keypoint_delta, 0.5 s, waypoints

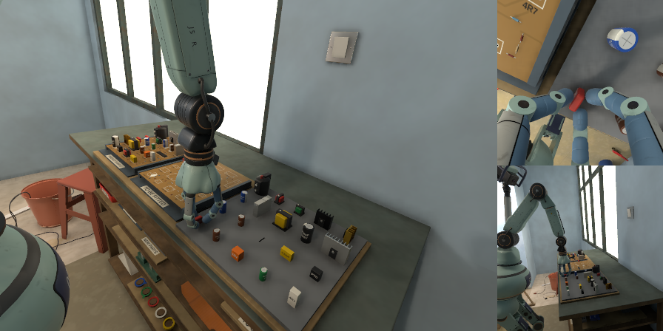R -84 357 451, 0 100 0, 72 0 -69, 18, tips 0 -17 147, 14 8 147, -15 9 147. Base. Camera 1197, 4 42 91, 100 -9 0

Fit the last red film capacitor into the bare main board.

R500500500513499488487499512t500505498i494496498m506496498 B500500500
